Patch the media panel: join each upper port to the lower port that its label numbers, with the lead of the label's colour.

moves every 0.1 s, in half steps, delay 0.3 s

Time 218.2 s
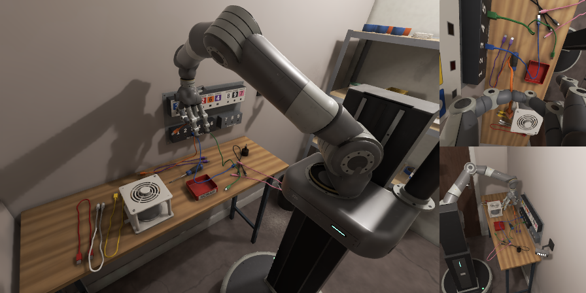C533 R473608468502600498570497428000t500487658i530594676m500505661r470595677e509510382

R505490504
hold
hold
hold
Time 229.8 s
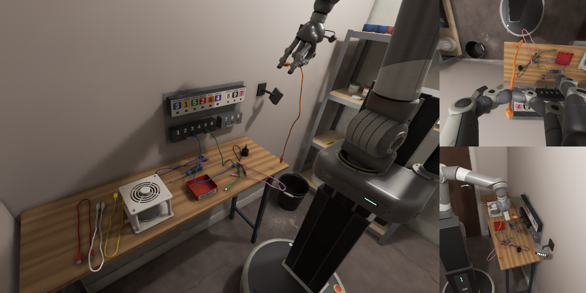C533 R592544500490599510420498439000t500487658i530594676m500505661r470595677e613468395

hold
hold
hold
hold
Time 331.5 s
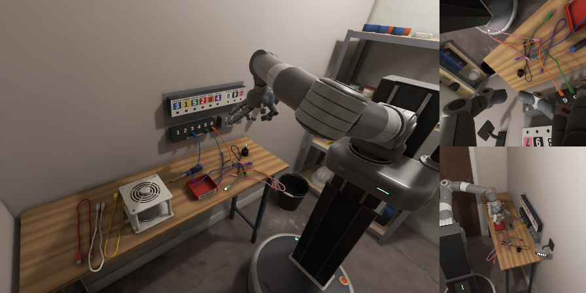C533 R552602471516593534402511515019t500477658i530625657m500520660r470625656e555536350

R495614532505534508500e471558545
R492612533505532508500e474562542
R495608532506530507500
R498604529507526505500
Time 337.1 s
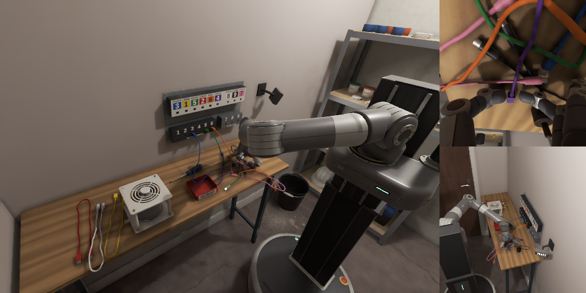C533 R554679491515596523424496565022t500476658i530618663m500521660r470617664e539574383

R503500503491490501500i500503497
R502500501491490501500
R501500503493492502500i500502498
Ri500504496
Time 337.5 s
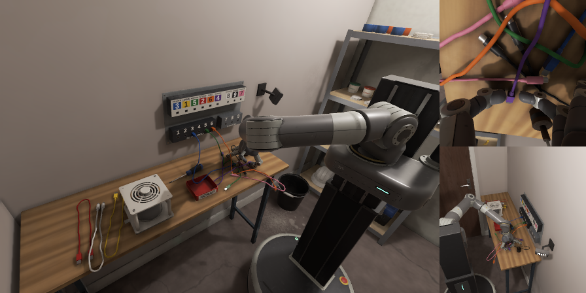C533 R554679491512598519420498560022t500476658i530623658m500521660r470625657e538572388

hold
Ri500504496
hold
Rt500503500i500503497m500497500
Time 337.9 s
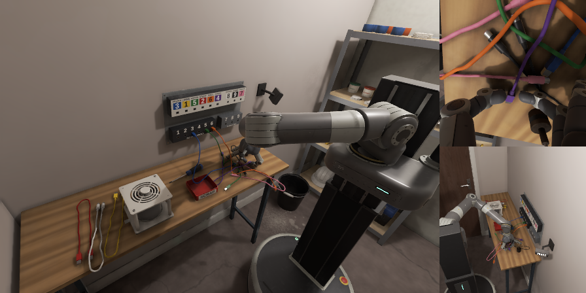C533 R555679491510598515417500556022t500476658i530622659m500521660r470625657e538570391

Rt500505500m500495500
Ri500503497m500495500
Rt500504500m500495500
Rt500503500m500495500
Rt500501499i500503497m500496498
Rt500507495i500500499m500486491r500497503
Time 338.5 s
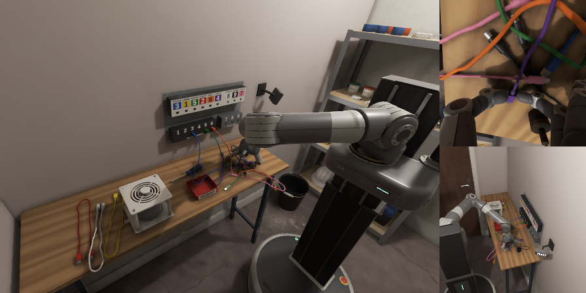C533 R555679491510598515417500556014t500480658i530621660m500517660r470625657e538570391

Rt500514491i500497502m500477484r500493506
Rt500517489i500494505m500474482r500493506
Rt500518489i500494504m500473482r500492506
Rt500519489i500494504m500471481r500492506
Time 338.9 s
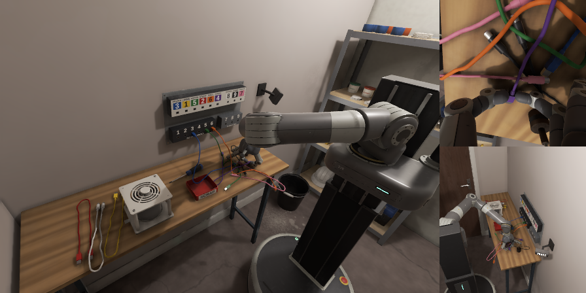C533 R555679491510598515417500556010t500481657i530619662m500514659r470623658e538570391

Rt500519488i500494504m500471480r500492506
Ri500492505r500492505
R501498498i500492505m500470479r500492505
R500482496i500492505r500494504
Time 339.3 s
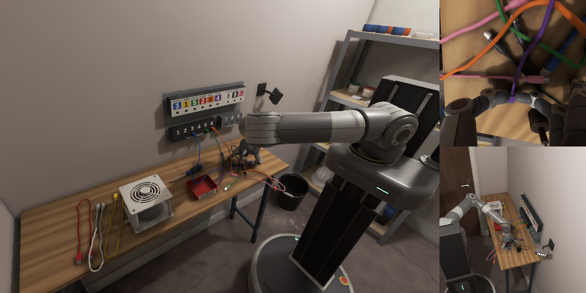C533 R554679492510598516417499556009t500482657i530614666m500514659r470614666e538570391

R498460493499498497500i500492505r500493504
R497440486498494499500t500518489i500492505m500472481
R493428478497488503500t500515491i500492505m500476485e503450475
R491422467495472509500t500512493i500491504m500481489r500494503e506446466
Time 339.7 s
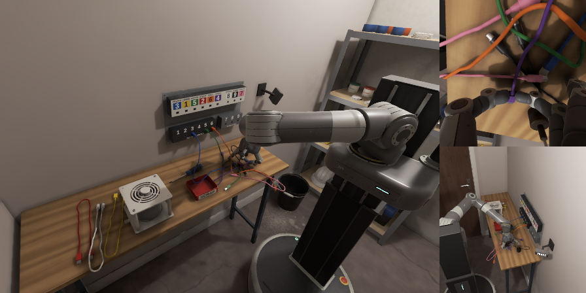C533 R554676491510598515417500556009t500482657i530607670m500514659r470605672e538569391

R486416458493456512500i500495502e509440463
R468414460496448511500t500513492m500478487r500497501
R445418469501444509500t500516491i500497501m500474484r500499500
R431422474505446508500t500518489i500498501m500471481e517460453
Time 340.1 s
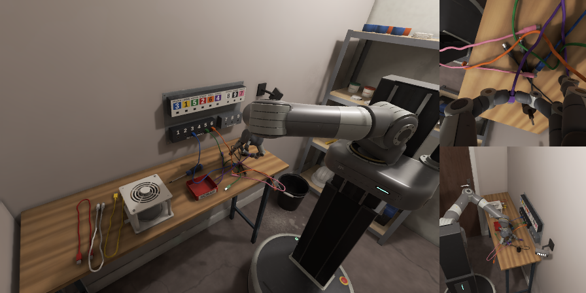C533 R552660485503599514409497542009t500482657i530597676m500514659r470598675e539558385

R425424479508448507500t500520488m500469478r500498500e517470453
R416434484511448506500e515482461
R405448491513450505500e510494472
R397464501516454502500i500501499e505510481
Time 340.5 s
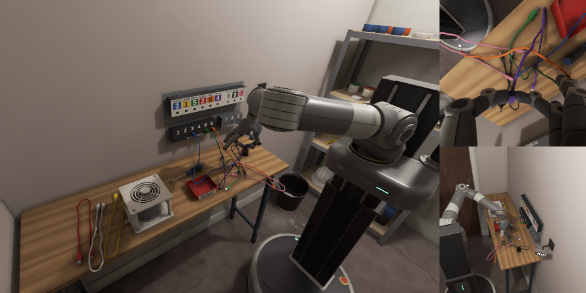C533 R540642478490598515401489502008t500482657i530594677m500514660r470596676e542547375

R395478508519454501500e500522487
R398498518523454500500e495548492
R403516526526456499500e490562503
R417532535523466496500e488566515
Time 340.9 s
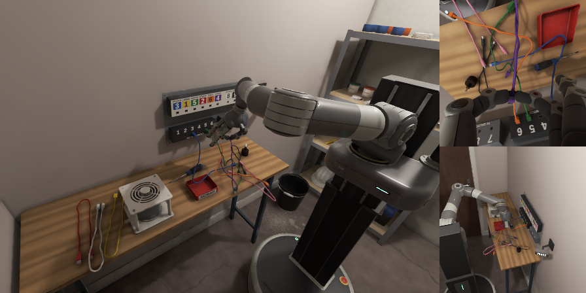C533 R518631477482596520407490463008t500482657i530594677m500514660r470594676e544545368

R435538542518478496500e487564525
R456534544511490500500
R472528536
R488518521501500503500
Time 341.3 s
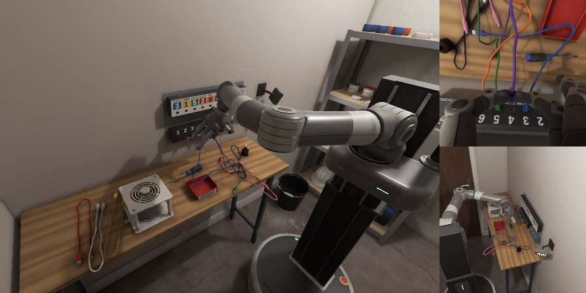C533 R498635484478593530422502437008t500482657i530594676m500514660r470594676e543557368

R497504508
Rm500470479
Rt500516491i500497501m500474484r500497502
Rt500513493i500493503m500479488r500494503
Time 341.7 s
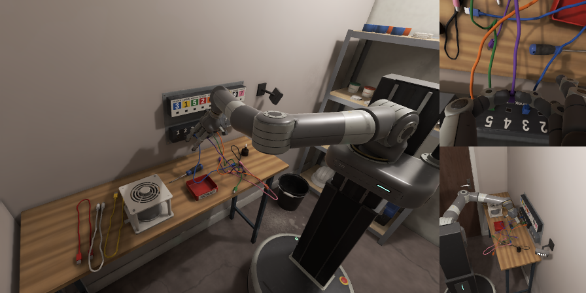C533 R492640490477592532424504435008t500482657i530594676m500514660r470594676e540564375

Rt500510495i500495502m500484491r500495502
Ri500504499r500504498
Ri500518491r500519491
Ri500519490r500519490
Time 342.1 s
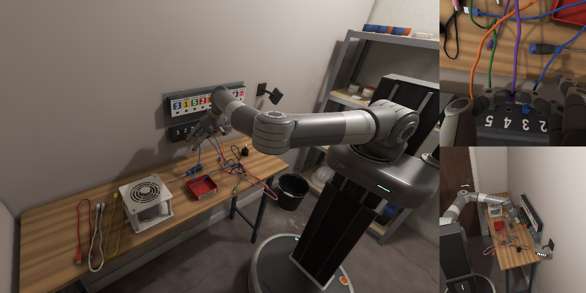C533 R492640490476592532424504435008t500482658i530591678m500514660r470591678e540564375

Ri500519489r500519489
Ri500518488r500518487
Ri500515489r500516489
Ri500512490r500512490
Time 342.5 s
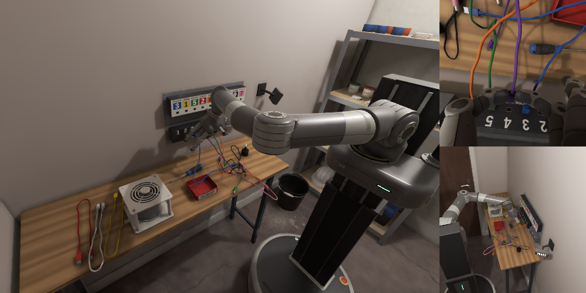C533 R492640490476592532424504435009t500482658i530606670m500514660r470606670e540564375

Rr500507494
hold
hold
R490498516498496499500
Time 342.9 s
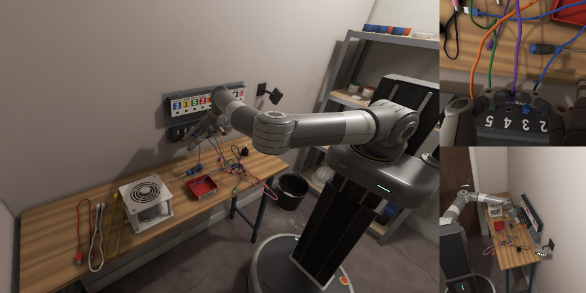C533 R492640490476592532424504435009t500482658i530623658m500514660r470624658e540564375

R481498529495494496500
R480500531495496496500
R483500522498496499500
R488498515
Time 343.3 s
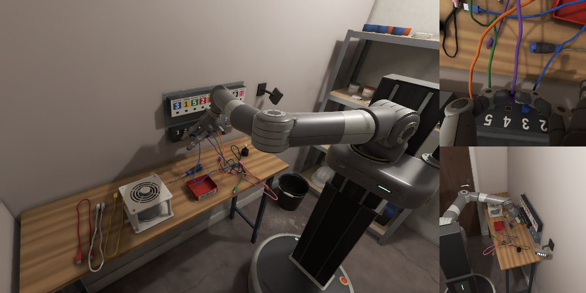C533 R491640492477592531425504433009t500482658i530626656m500514660r470627655e540563377

R491498514
R491500514
R491500512
hold
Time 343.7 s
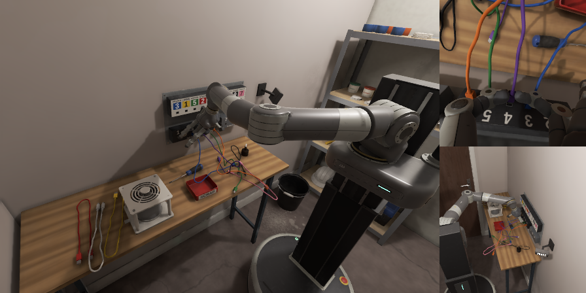C533 R487640497477593529427503432009t500482658i530626656m500514660r470627655e539562385

R497500503
hold
hold
hold
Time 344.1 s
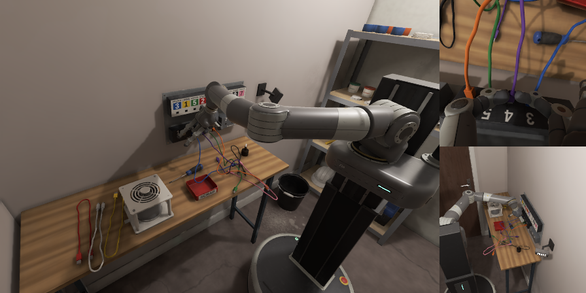C533 R486640498477593529427503432009t500482658i530626656m500514660r470627655e538562387

hold
hold
hold
hold
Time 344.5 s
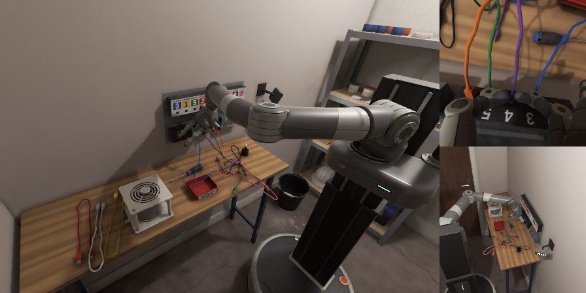C533 R486640498477593529427504432009t500482658i530626656m500514660r470627655e538562387

R495502509502498501500
R491504514503498499500
R487504517505498498500
R486506520505496498500e499522515
Re498516512
hold
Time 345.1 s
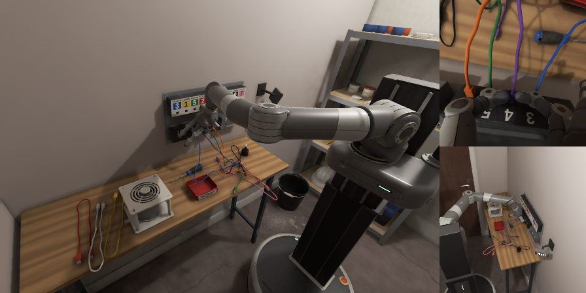C533 R486639499477593530428505431009t500482658i530626656m500514660r470627655e538563388

R490508509
hold
hold
R493506506t500509495m500486492
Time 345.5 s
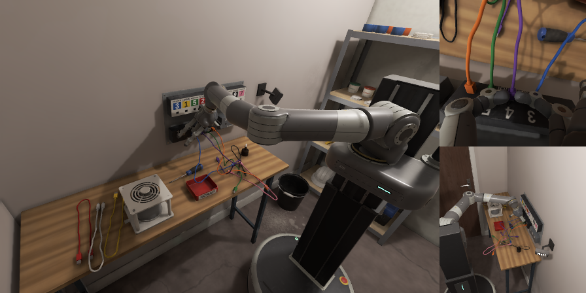C533 R485639500477592532429507430008t500482658i530626656m500514659r470627655e538565388

R497506503t500504498m500493497
R497506501t500499500m500501500
Rt500498500m500502500
R498506499499504502500t500497500m500503500
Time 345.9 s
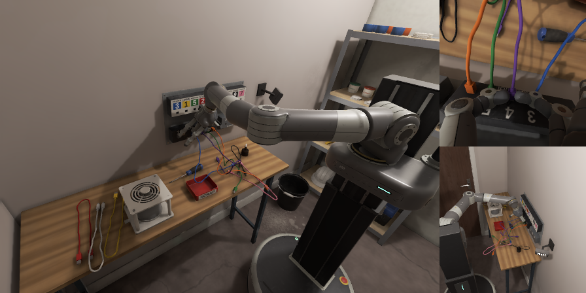C533 R485639500477592532429507430009t500482658i530626656m500514659r470627655e538565388

R501508496500506504500t500497500m500503500
R506508489502506507500
R510508484501506509500t500497501m500503501
R510508484500506506500
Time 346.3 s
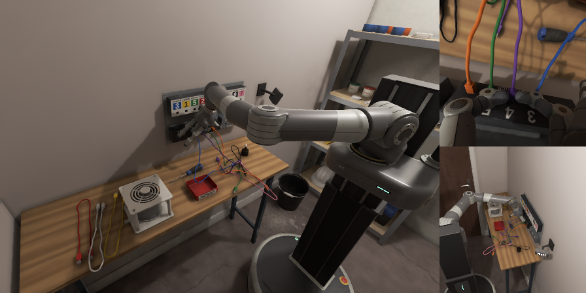C533 R485639500477592532428506431011t500480657i530626656m500515659r470627655e538565387

R508506490500504504500t500497501
R507504494501502503500t500499501
Rt500500501
hold
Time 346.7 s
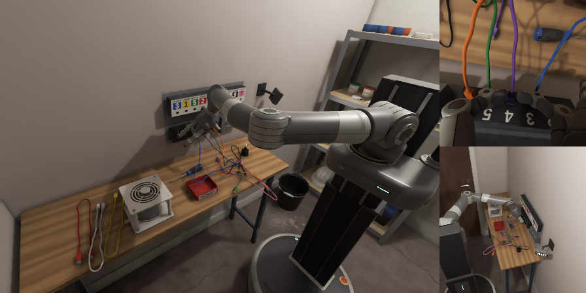C533 R486640498474590534425503434016t500478658i530626656m500517659r470627655e539565382

Rm500501500
Rt500505500i500499501m500497501r500498502
Rt500506500m500496501
hold
Rt500505499m500496499
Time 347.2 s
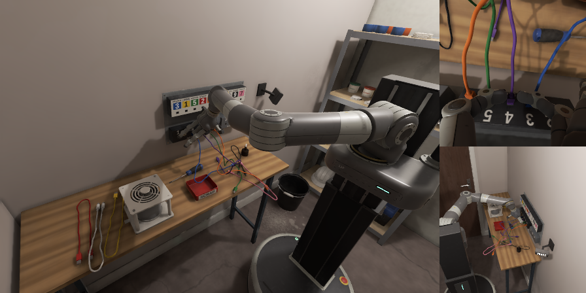C533 R487640497473590535425503434017t500478658i530626656m500518659r470627655e539565381

Rt500502498i500499501m500496498
Rt500507495i500495504m500488493r500495504
Rt500512492i500493506m500481488r500493506
Rt500514492i500492506m500480488r500493506
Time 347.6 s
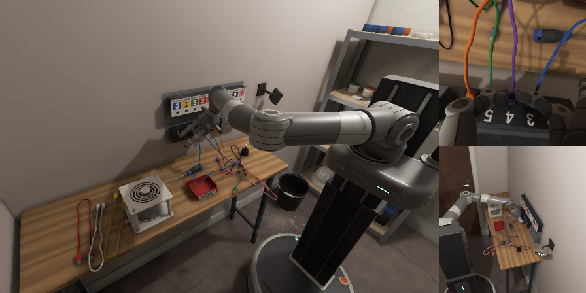C533 R487640497473590535424503435009t500482659i530625657m500514660r470625657e539565381

Rt500511495i500492506m500487493r500492506
Rt500509495i500492506m500490495r500492506
Rt500508497i500492505m500492497r500492506
Rt500506497i500492505m500495498r500492505
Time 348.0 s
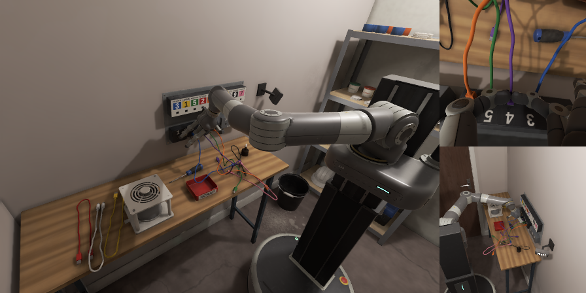C533 R488640497473590535424503435000t500484657i530617663m500507657r470618663e539565381

Rt500505498i500492505m500497499r500492505
Rt500504499i500505497m500498500r500505496
Ri500515489r500518487
Ri500516488
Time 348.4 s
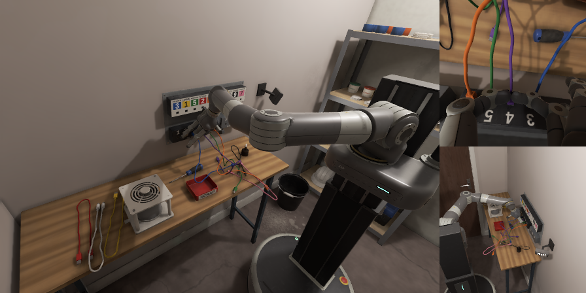C533 R488640497473590535424503435000t500484658i530608669m500508658r470608670e539565381

Rt500504498i500512490r500513490
Ri500507495
hold
Ri500502498
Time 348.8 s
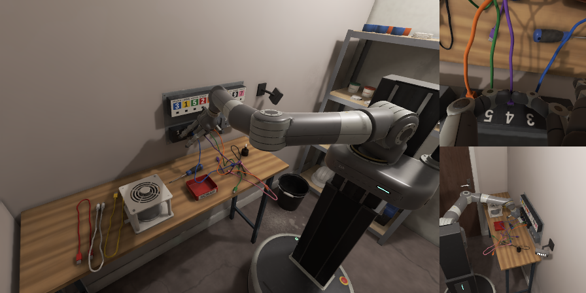C533 R488640497473590535424503435000t500484658i530620660m500508658r470623659e539565381

hold
hold
hold
R492504504
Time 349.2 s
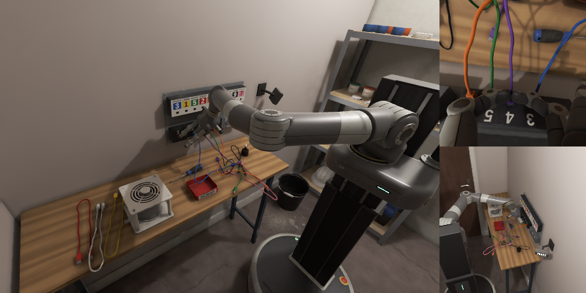C533 R488640497473590535424503434000t500484658i530625657m500508658r470626655e539565381

R488504508501500498500
R487504512501500496500i500507494
R484506513
R481506516502500501500
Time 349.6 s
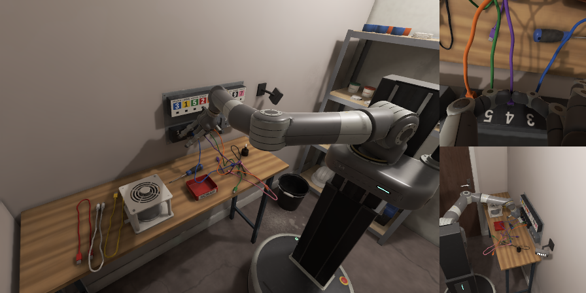C533 R487640497473590535424503435001t500485658i530621660m500509659r470626655e539565381

R480506520i500503497
R477508521
R476508525
R476510525
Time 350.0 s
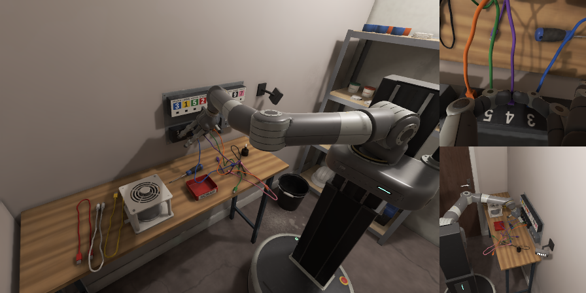C533 R487640498475590536424505435002t500485656i530625656m500510659r470626655e539566382

R478508524
R484506515e499510508
R488502508
R491502507
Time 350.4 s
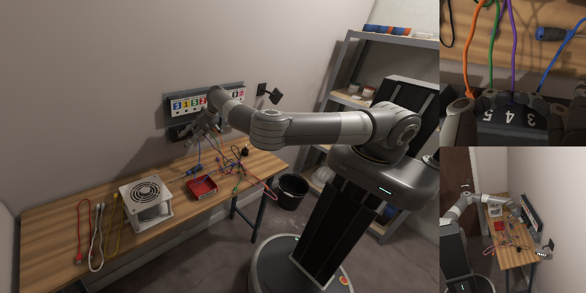C533 R487640498475590536425505435002t500485656i530624657m500510659r470626655e539566383

hold
R491504507
hold
R491502507t500495502i500501499m500507501r500499502
R492502504t500491502m500512501
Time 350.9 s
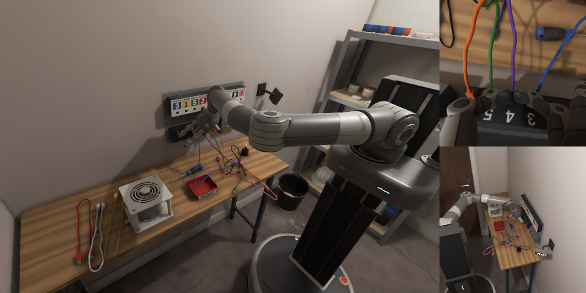C533 R487640498475590536424505435002t500485656i530624657m500510659r470626655e539566382

R496500500t500489502m500514501
Rt500489503i500502498m500515502
R499498502501500498500t500491502m500511502
R501488498t500499501
R503476492t500501500
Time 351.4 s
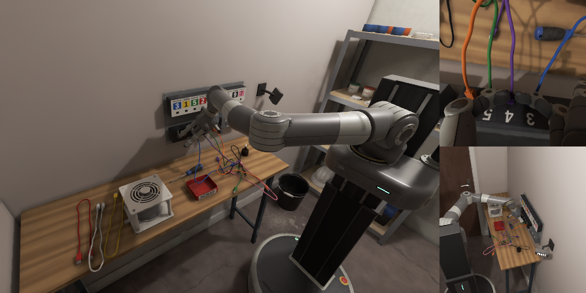C533 R486640498474590536424505435013t500481657i530623658m500517659r470625657e539566382

R513466481t500503500m500498501
R522462470t500503500m500494500
R528462464t500502500e510482457
R530464460m500496499
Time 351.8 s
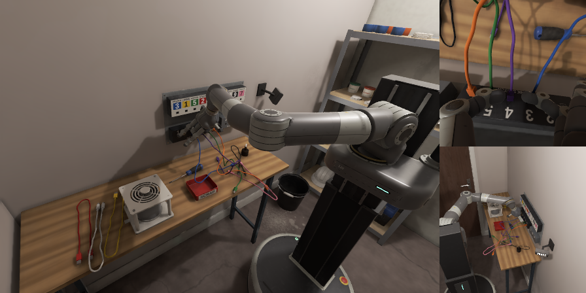C533 R487638497475590536424505435029t500475658i530623658m500527660r470624658e539564381

R528470464
R524478470m500499500
R512486485m500499500
hold
